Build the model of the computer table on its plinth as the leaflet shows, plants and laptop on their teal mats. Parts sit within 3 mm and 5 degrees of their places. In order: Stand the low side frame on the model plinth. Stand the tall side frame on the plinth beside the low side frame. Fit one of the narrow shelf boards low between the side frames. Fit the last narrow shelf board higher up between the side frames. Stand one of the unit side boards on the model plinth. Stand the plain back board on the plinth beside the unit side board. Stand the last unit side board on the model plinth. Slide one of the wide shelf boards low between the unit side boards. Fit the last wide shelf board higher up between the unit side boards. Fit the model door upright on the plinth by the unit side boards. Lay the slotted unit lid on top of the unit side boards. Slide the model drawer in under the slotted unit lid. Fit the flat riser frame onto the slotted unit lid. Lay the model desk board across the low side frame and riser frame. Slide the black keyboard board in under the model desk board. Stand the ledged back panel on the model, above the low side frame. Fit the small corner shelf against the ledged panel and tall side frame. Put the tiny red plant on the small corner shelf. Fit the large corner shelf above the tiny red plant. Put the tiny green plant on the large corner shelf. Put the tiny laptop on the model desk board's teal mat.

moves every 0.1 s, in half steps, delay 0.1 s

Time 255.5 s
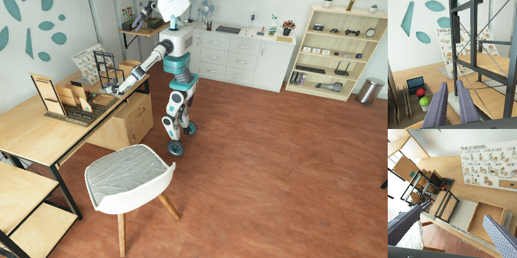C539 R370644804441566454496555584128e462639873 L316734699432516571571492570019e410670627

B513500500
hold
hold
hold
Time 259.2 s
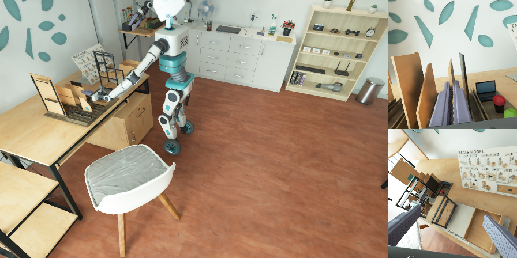C539 R364644807441566454496555584128e455639876 L276739671405500532532500595005e396690646

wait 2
L500484500
L500468500
L500442500
L498422500
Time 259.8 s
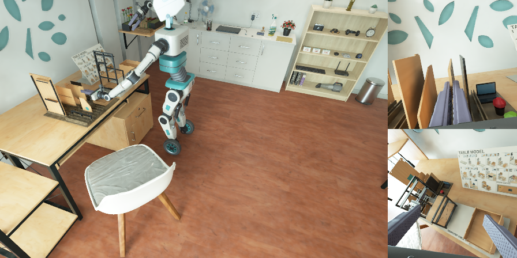C539 R364644807441566454496555584128e455639876 L276736671405501531531500595005e397687643

L494404499497498503500
L490394498495494505500
L482384498493492504500
L478378497490490506500
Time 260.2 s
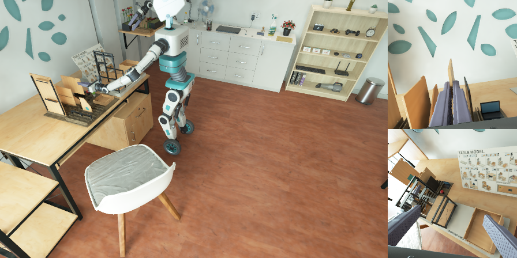C539 R364644807441566454496555584128e455639876 L274716671404500529529502596005e401677634

L476372496488490507500
L479372495488488507500
L488374497486488507500
L502380500482486508500
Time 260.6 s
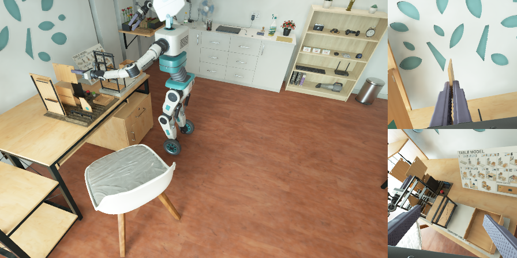C539 R364644807441566454496555584128e455639876 L269688670402499521521511597005e402666629

L526386502476484507500
L546396505470484505500
L560406506468484505500
L562416509470486503500
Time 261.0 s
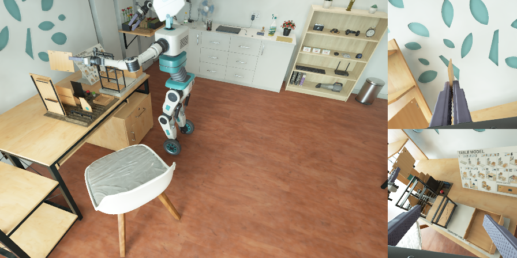C539 R364644807441566454496555584128e455639876 L274663670400498509508529595005e405653625

L548436507477488503500
L532458506483492502500
L514478501
L504492501498500501500
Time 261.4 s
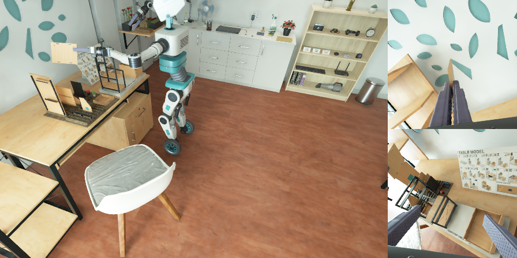C539 R364644807441566454496555584128e455639876 L285649672400498501500545589005e410646622

hold
hold
L498500500
B499500494
